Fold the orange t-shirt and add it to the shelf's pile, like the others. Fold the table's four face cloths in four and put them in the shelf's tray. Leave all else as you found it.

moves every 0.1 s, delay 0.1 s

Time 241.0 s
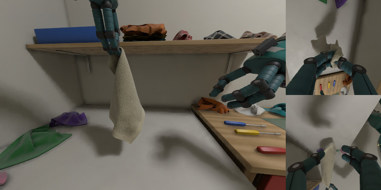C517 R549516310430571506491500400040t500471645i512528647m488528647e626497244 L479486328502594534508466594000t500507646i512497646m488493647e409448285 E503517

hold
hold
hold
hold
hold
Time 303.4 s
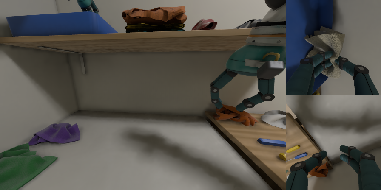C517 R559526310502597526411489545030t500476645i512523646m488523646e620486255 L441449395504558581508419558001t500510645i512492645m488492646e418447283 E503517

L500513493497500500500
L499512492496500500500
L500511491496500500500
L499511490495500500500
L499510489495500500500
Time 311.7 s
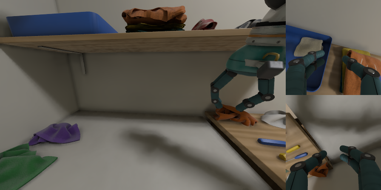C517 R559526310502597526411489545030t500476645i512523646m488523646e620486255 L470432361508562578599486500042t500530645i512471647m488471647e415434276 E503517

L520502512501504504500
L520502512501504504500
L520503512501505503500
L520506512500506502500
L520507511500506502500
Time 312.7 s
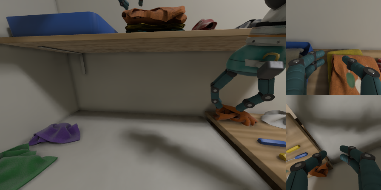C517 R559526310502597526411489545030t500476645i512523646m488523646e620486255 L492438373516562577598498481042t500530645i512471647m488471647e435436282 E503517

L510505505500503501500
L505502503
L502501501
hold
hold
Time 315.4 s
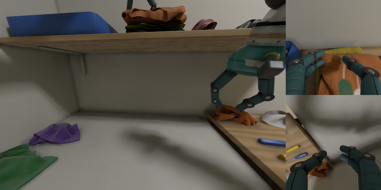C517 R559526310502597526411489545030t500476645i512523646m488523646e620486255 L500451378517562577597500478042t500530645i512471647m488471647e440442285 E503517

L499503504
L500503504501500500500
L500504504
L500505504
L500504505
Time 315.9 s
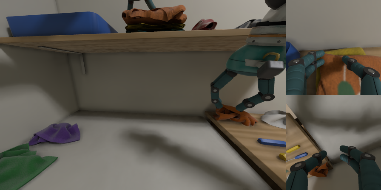C517 R559526310502597526411489545030t500476645i512523646m488523646e620486255 L500452380517561577597500478042t500530645i512471647m488471647e441443285 E503517

L499504505
L499504504
L499504504
L500503504
L500503504
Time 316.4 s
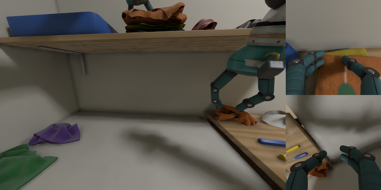C517 R559526310502597526411489545030t500476645i512523646m488523646e620486255 L500455383517561577598500478042t500530645i512471647m488471647e443444286 E503517

L500504504
L499504505
L499503505
L500503504
L499504504
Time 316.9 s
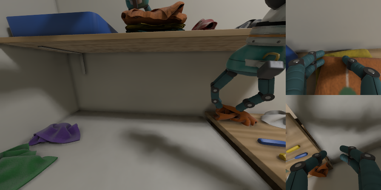C517 R559526310502597526411489545030t500476645i512523646m488523646e620486255 L500456385517561577597500478042t500530645i512471647m488471647e444446286 E503517

L499504504
L499504504
L500505503
L500505503
L499505503
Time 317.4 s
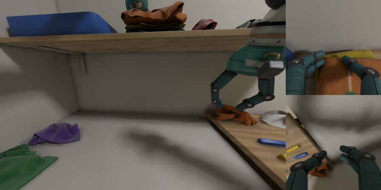C517 R559526310502597526411489545030t500476645i512523646m488523646e620486255 L499459387518561577597500478042t500530645i512471647m488471647e445447286 E503517

L499505502
L500505502
hold
L500500500t500500501
hold
hold
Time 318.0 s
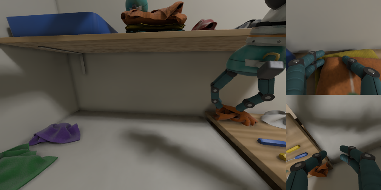C517 R559526310502597526411489545030t500476645i512523646m488523646e620486255 L499460388517561577597500478042t500530646i512471647m488471646e445448286 E503517

hold
hold
hold
hold
Lt500500499
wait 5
L500495499
L500489498
L500483497
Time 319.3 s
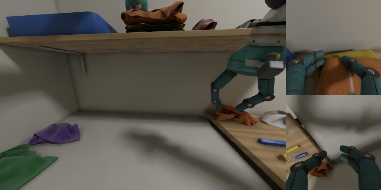C517 R559526310502597526411489545030t500476645i512523646m488523646e620486255 L499458387518561577597500478042t500530645i512471647m488471646e446446286 E503517

L500480496
L500478494
L499480492500499500500
L497481489500498500500
L494482486501497500500
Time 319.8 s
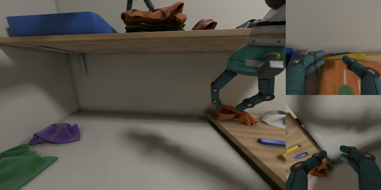C517 R559526310502597526411489545030t500476645i512523646m488523646e620486255 L498447383516561577598500479042t500530645i512471647m488471646e446440284 E503517

L490483483501497499500
L487485480501497499500
L485487480501498500500
L484488481500498500500
L484490483500497500500
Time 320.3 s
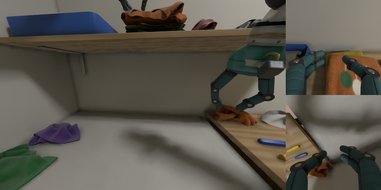C517 R559526310502597526411489545030t500476645i512523646m488523646e620486255 L491439373513559579599500484042t500530645i512471647m488471646e433436282 E503517

L483492485501497500500
L482494489501497500500
L481495491500497500500
L479496493500497500500
L477496494500497500500
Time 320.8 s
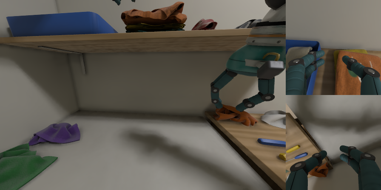C517 R559526310502597526411489545030t500476645i512523646m488523646e620486255 L481435367508558581599500490042t500530645i512471647m488471646e423434279 E503517

L476497495500497500500
L478498496500497500500
L482499498500497500500
L486500499
L492500500501499500500
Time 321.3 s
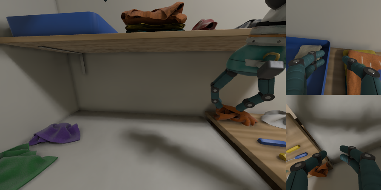C517 R559526310502597526411489545030t500476645i512523646m488523646e620486255 L470434365504558582600500495042t500530645i512471647m488471646e415434276 E503517

hold
hold
hold
L496500503499500500500t500504500i500496500m500496500
L490501507
L485502511
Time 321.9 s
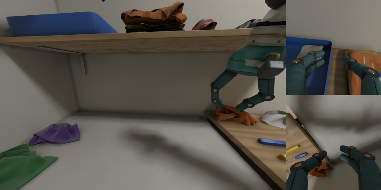C517 R559526310502597526411489545030t500476645i512523646m488523646e620486255 L468434366504558582600500495045t500532645i512469647m488469646e414435276 E503517

L482503513499500500500
L480504515
L479506516499500500500
L480507516499500500500
L481508516499500500500
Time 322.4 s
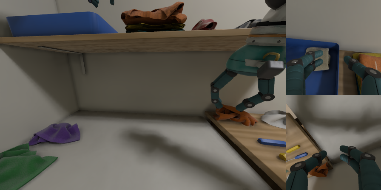C517 R559526310502597526411489545030t500476645i512523646m488523646e620486255 L457436374504559581600500495049t500534645i512467647m488467646e412437277 E503517

L482509517499500500500
L484510517499500501500
L485510516499500501500
L486510516499500500500
L487510516499500500500
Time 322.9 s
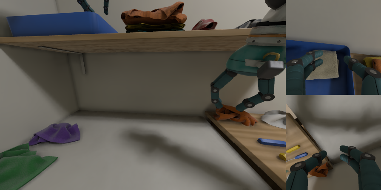C517 R559526310502597526411489545030t500476645i512523646m488523646e620486255 L448441383504561579600500495049t500534645i512467647m488467646e414440279 E503517

L488511516498500502500
L489513516498500503500
L491515516498500504500
L491517516498499505500
L492517515498499505500
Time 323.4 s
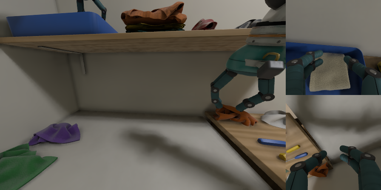C517 R559526310502597526411489545030t500476645i512523646m488523646e620486255 L442449392501564576600505495049t500534645i512467647m488467646e422443283 E503517

L493517514499500504500
L494517514499500504500
L495515511499500503500
L498510508499500502500
L499505504
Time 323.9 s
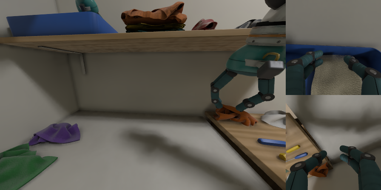C517 R559526310502597526411489545030t500476645i512523646m488523646e620486255 L439458399496567575599511495049t500534645i512467647m488467646e435445286 E503517

hold
hold
hold
hold
hold
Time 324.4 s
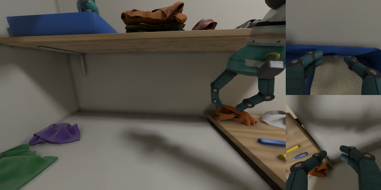C517 R559526310502597526411489545030t500476645i512523646m488523646e620486255 L439459399496567574599512495049t500534645i512467647m488467646e437445286 E503517

L500501500
L499503500
L499505500
L500506500
L501506500
L500506500
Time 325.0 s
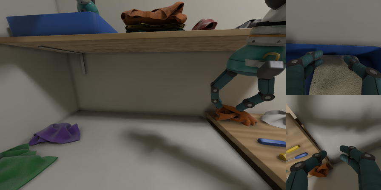C517 R559526310502597526411489545030t500476645i512523646m488523646e620486255 L439461399496567574599512495049t500534645i512467647m488467646e432447286 E503517

L500505500
L500505500
L500506500
L499506500
L500506500
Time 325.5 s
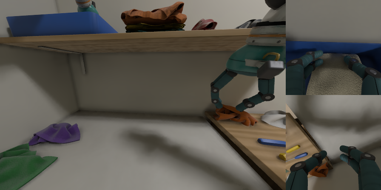C517 R559526310502597526411489545030t500476645i512523646m488523646e620486255 L438464399496567574599512495049t500534645i512467647m488467646e428449286 E503517

L500506499
L500506499
L500505500
L500506500
L500506500
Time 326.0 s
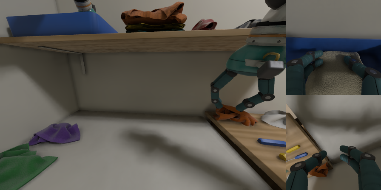C517 R559526310502597526411489545030t500476645i512523646m488523646e620486255 L438467399496567574599512495049t500534645i512467647m488467646e425451286 E503517

L500507501
L500507501t500501501
L500499500
hold
hold
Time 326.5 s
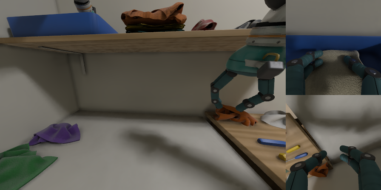C517 R559526310502597526412489545030t500476645i512523646m488523646e620486255 L438468399496567575599512495049t500534646i512467647m488467646e425451286 E503517

Lm500500501
hold
hold
hold
Lt500501500
Lm500499500
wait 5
L500501501t500495500i500505500m500505500
hold
Lt500495500i500505500m500505500
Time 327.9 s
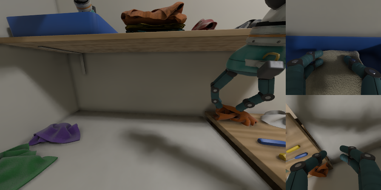C517 R559526310502597526411489545030t500476645i512523646m488523646e620486255 L438468399496567574599512495045t500531646i512470647m488469647e425451286 E503517

Lt500494500i500505500m500505500
Lt500494500i500505500m500505500
Lt500494500i500505500m500505500
Lt500494500i500505500m500506500
Lt500494500i500505500m500506500
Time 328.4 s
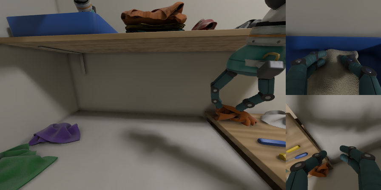C517 R559526310502597526411489545030t500476645i512523646m488523646e620486255 L438468399496567574599512495032t500524646i512477647m488473647e425451286 E503517

Lt500494500i500505500m500506500
L500501501500500500500t500494500i500505500m500506500
Lt500494500i500505500m500507500
Lt500494499i500505500m500507499
Lt500493499i500505500m500507499
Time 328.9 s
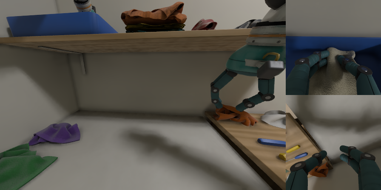C517 R559526310502597526411489545030t500476645i512523646m488523646e620486255 L438468399495566575599512495018t500516646i512484647m488478648e425451286 E503517

Lt500493499i500505500m500508499
Li500506500m500503499
Lt500494500i500506500
Lt500496500i500506500
Lt500499499i500507499
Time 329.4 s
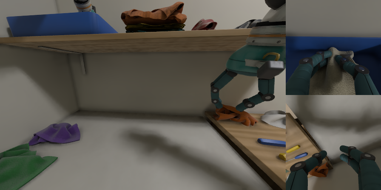C517 R559526310502597526411489545030t500476645i512523646m488523646e620486255 L438468399495566575599512495010t500512647i512489648m488478647e425451286 E503517

Li500507499m500502499
Li500507499
Li500507499
Lt500497499i500502499
Lt500484493i500511494m500512496
Lt500472485i500520488m500522492
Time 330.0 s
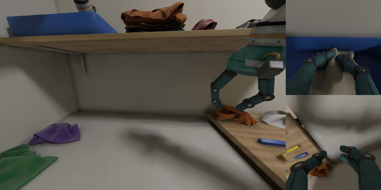C517 R559526310502597526411489545030t500476645i512523646m488523646e620486255 L438468399496566575599512495010t500513646i512495647m488478647e425451286 E503517

Lt500467478i500526484m500528488
hold
Lt500470480
Lt500471481
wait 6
L501496497
L501491495501500499500
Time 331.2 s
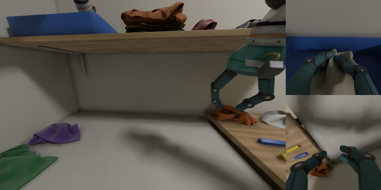C517 R559526310502597526411489545030t500476645i512523646m488523646e620486255 L438467399495566575599512495000t500508644i512495646m488486645e425450286 E503517

L500484492502500498500
L500480489502500497500m500520491
L500476488503500496500
L501475488503500496500
L502475487503500496500
